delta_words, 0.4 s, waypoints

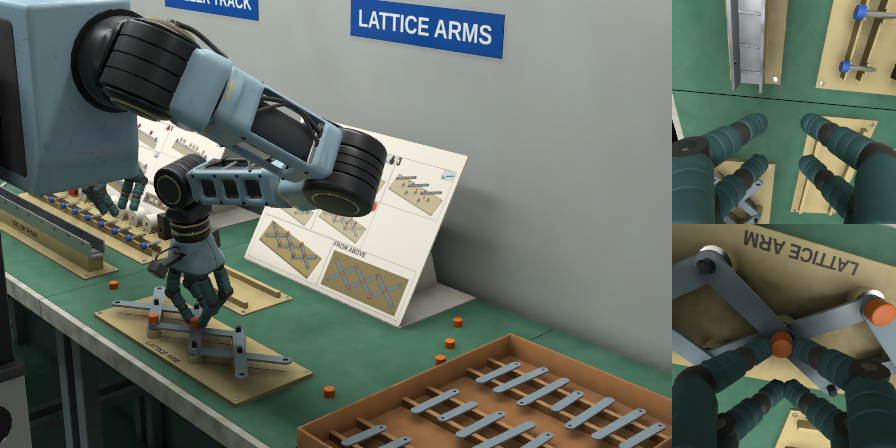R -204 611 1372, 7 99 12, -83 -1 56, 11, tips 19 -15 130, 19 12 131, -19 6 130, -19 -6 130. L -393 531 1665, 11 99 -9, 68 0 73, 23, tips 19 20 131, 19 -20 131, -19 -20 132, -19 20 131. Base. Camera 662, 0 32 95, 100 -1 0

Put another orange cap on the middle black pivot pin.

R right 0 open 8t500496500i500505500m500504500r500496500 L right 0 close 1t500500500i500499500m500499500r500501500 B500500500
